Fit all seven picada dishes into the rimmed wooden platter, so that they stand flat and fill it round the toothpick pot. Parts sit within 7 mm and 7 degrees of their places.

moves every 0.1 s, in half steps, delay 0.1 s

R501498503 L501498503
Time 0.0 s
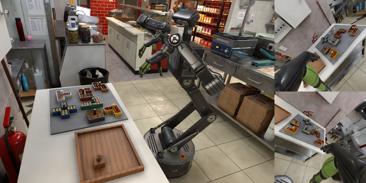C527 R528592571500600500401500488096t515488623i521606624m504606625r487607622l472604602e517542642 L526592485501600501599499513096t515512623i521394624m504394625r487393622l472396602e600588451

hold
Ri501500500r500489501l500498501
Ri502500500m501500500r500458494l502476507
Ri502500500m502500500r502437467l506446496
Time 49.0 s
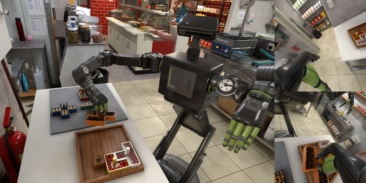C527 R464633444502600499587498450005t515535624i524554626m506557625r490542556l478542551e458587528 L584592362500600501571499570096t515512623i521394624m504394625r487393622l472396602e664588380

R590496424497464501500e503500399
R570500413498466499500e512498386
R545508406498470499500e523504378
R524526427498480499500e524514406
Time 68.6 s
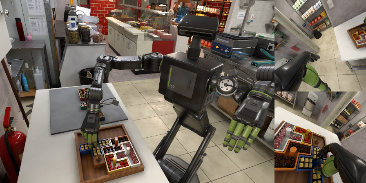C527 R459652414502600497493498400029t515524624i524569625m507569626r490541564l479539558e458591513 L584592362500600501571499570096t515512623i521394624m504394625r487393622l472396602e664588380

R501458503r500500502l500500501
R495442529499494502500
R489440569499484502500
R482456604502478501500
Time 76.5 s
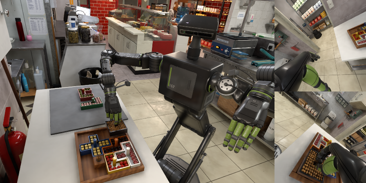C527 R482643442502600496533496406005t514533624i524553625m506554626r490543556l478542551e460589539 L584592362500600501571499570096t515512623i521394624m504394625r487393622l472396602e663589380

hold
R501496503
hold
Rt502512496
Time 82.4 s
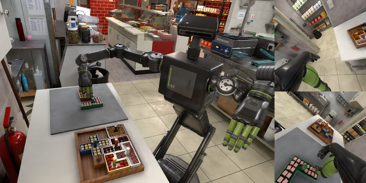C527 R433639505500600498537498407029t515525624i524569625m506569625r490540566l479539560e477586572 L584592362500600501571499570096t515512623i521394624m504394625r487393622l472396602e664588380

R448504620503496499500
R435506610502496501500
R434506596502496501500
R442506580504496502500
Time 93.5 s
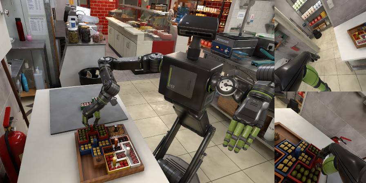C527 R451647435498600492408495461006t515535624i523557625m506555625r489543556l478541551e458596523 L584592362500600501571499570096t515512623i521394624m504394625r487393622l472396602e664588380

R499506502
R499506502
R501506503499502502500
R503506504e499498502
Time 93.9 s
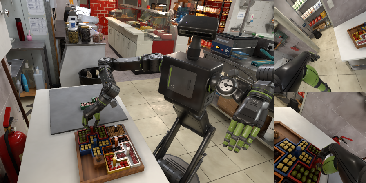C527 R451650435497600492408495462006t515535624i523557625m506555625r489543556l478541551e458597523 L584592362500600501571499570096t515512623i521394624m504394625r487393622l472396602e664588380

R503504504
R501502503
R501504503
hold
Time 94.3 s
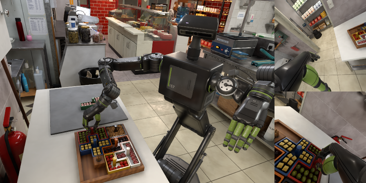C527 R451651435497600492408494462006t514535624i523557625m506555625r489543556l478541551e458597523 L584592362500600501571499570096t515512623i521394624m504394625r487393622l472396602e664588380

R501496503
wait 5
R501498503
R501500503t500508498i500497499m499495498
Rt500503499i500499499m500498499
R501500503t500499500i500501500m500501500
Rt500497500i500503500m500504500
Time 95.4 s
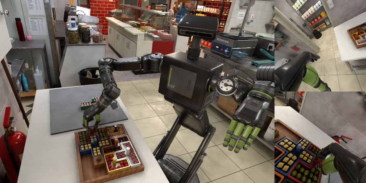C527 R451651435497600492408494462006t514535624i524557625m506555625r489543556l478541551e458598523 L585592362500600501571499570096t515512623i521394624m504394625r487393622l472396602e664588380

Rt500495500i500505500m500505500
Rt500489500i500512500m500514500r500498504l500500503
Rt500493500i500509500r500499504l500499503
Rm500507500r500498507l501498506
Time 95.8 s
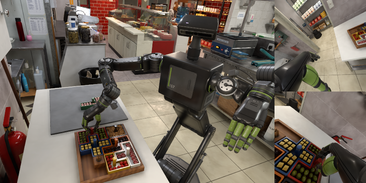C527 R451652435497600492408494462019t514529624i524563625m506562625r489542557l478541551e458598523 L584592362500600501571499570096t515512623i521394624m504394625r487393622l472396602e664588380

Rt501500500l501499503
Rr500500504l500500503
R501494503r500500502l500500502
R501476503r500500502
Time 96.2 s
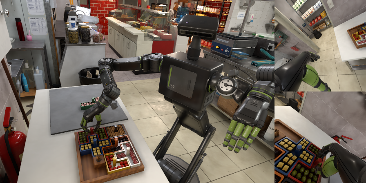C527 R451652435497600492408494462029t515525624i524569625m506569625r490540563l478540557e458598523 L584592362500600501571499570096t515512623i521394624m504394625r487393622l472396602e664588380

R498454508500498500500
R492442539500482500500r500500501l501500501
R486444575502464501500
R482462608504450500500
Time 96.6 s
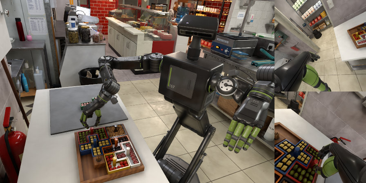C527 R450644438497600492410494457029t515525624i524569625m506569625r490540565l478540558e458594528 L585592362500600501571499570096t515512623i521394624m504394625r487393622l472396602e664588380

R479484621504444500500
R475496621504442502500
R471500614504444500500
R467500605504446500500
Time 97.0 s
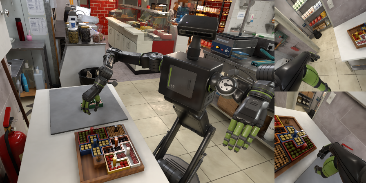C527 R446639462498600495433495426029t515525624i524569625m506569625r490541566l479540559e468589559 L584592362500600501571499570096t515512623i521394624m504394625r487393622l472396602e664588380

R460500597504450500500
R460500597502450501500
R471502603503448499500
R484502608503448499500
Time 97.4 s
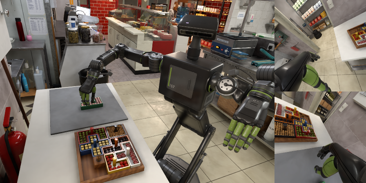C527 R439640484499600497465497406029t515525624i524569625m506569625r490541566l479540559e479585574 L585592362500600501571499570096t515512623i521394624m504394625r487393622l472396602e664588380

R498504604503450499500
R506506590502458501500e527500526
R508506564503470499500e516504516
R507502538501480498500e508504507
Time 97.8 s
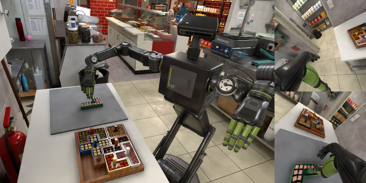C527 R437641505500600499499499400029t515525624i524569625m506569625r490541566l479540559e487584581 L584592362500600501571499570096t515512623i521394624m504394625r487393622l472396602e664588380

R503500515
hold
hold
hold
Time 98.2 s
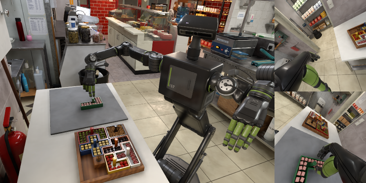C527 R438641510501600499507499400029t515525624i524569625m506569625r490541566l479540559e488584582 L584592362500600501571499570096t515512623i521394624m504394625r487393622l472396602e664588380

hold
R501500498
hold
R501500498
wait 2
R499514497
R499530497
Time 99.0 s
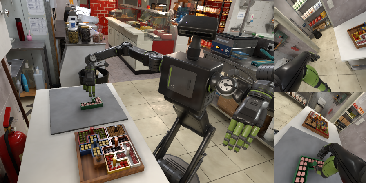C527 R438642510501600499507499400029t515525624i524569625m506569625r490541566l479540559e488584582 L585592362500600501571499570096t515512623i521394624m504394625r487393622l472396602e664588380

R499540497
R498540499502500501500
R500534500
R500524500
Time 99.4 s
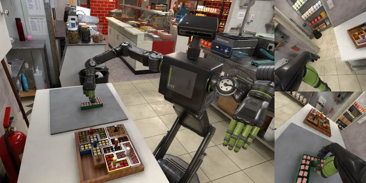C527 R437650510501600500508500400029t515525624i524569625m506569625r490541566l479540559e486585581 L584592362500600501571499570096t515512623i521394624m504394625r487393622l472396602e664588380

hold
R503502499
hold
Rt500504500i500496500m500495500
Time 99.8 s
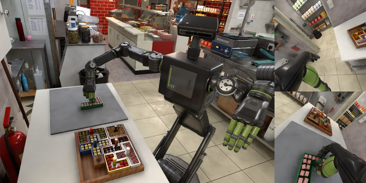C527 R438653510500600500508500400029t515525624i524569625m506569625r490541566l479540559e486585580 L584592362500600501571499570096t515512623i521394624m504394625r487393622l472396602e664588380

R500498500
Rt500504500i500496500m500495500
Rt500504500i500496500m500495500
Rt500504500i500496500m500495500
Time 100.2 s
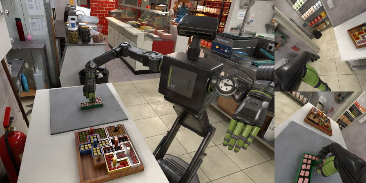C527 R438653510500600500508500400020t515529624i524564625m506563626r490541566l479540559e486585581 L584592362500600501571499570096t515512623i521394624m504394625r487393622l472396602e664588380

Rt500504500i500496500m500494500
Rt500504500i500496500m500494500
Rt500499500i500496500m500494500
Ri500495500m500494500
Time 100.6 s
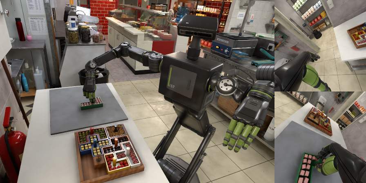C527 R438653510500600500508500400010t515532625i524559625m506556626r490541566l479540559e486585581 L584592362500600501571499570096t515512623i521394624m504394625r487393622l472396602e664588380

Ri500495500m500499499
Ri500495500
Ri500495500
Rt500505499i499499499m500496499
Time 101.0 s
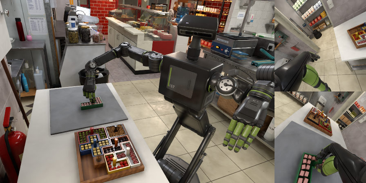C527 R438653510500600500508500400009t515530624i524554626m506555625r490541566l479540559e486585580 L584592362500600501571499570096t515512623i521394624m504394625r487393622l472396602e664588380

Rt500509498i499498498m500494498r500500498l500500498
R500494500r500500497
R500486500t500509498i499497499l501500497
R500470500r500500497
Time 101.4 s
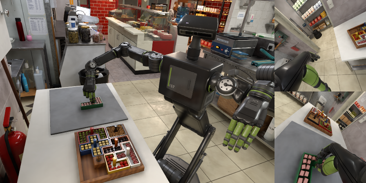C527 R438652510500600500508500400007t515532624i524554625m507554625r490541563l479540557e486585581 L584592362500600501571499570096t515512623i521394624m504394625r487393622l472396602e664588380

R501452498i499496499m499494498r500500497l501501498
R501436498t501510497i499495498m499494497l500500498
R501430498t501512497m499493497r500501497l500500498
R501440498t501512496l500500498
